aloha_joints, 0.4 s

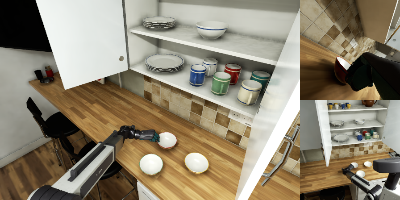R joints 20 74 97 -80 -70 103, 569 -405 958, -4 -63 -78, -5 -78 63, 0, tips 14 40 121, 23 52 120, 6 53 123, -8 30 72, -16 31 63. Torso joints 706. Camera -272 -323 1863, 83 -4 -56, -5 -100 -1
[0.355, 1.285, 0.097, -1.402, -1.230, 1.795, 0.00, 0.014, 0.040, 0.121, 0.023, 0.052, 0.120, 0.006, 0.053, 0.123, -0.008, 0.030, 0.072, -0.016, 0.031, 0.063, 0.706]

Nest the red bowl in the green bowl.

[0.352, 1.301, 0.095, -1.401, -1.241, 1.780, 0.00, 0.023, 0.081, 0.092, 0.019, 0.032, 0.111, 0.003, 0.028, 0.107, -0.008, 0.028, 0.066, -0.016, 0.030, 0.059, 0.707]
